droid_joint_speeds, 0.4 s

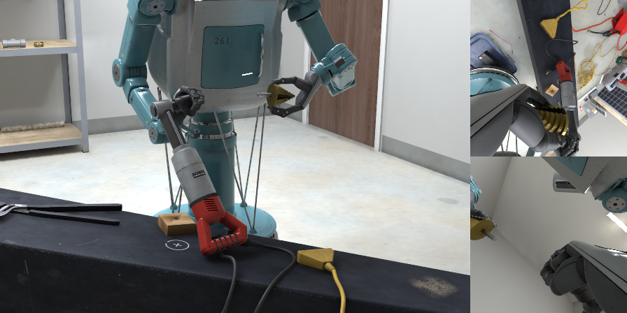R joints -25 3 -3 106 -2 66 -3, 369 -202 761, 100 6 6, -6 7 100, 0, tips 16 50 118, 22 53 123, 5 45 120. L joints 32 23 -28 115 79 -80 127, 426 -4 777, -13 -99 9, 1 9 100, 53, tips 15 -13 124, 21 -82 125, 5 -81 126. Torso joints 142. Camera 1962 -900 1101, -86 43 -27, 45 89 0

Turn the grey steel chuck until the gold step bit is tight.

[0.54, 0.02, -0.34, -0.33, 0.25, 0.28, -0.60, 1.00, 0.000, 0.000, 0.000, 0.001, -0.003, -0.002, 0.000, 0.000, 0.000, 0.00, 0.00, 0.00, -0.01, 0.00, 0.00, 0.00, 0.61, 0.000, 0.000, 0.000, 0.000, 0.000, 0.000, 0.000, 0.000, 0.000, 0.000]
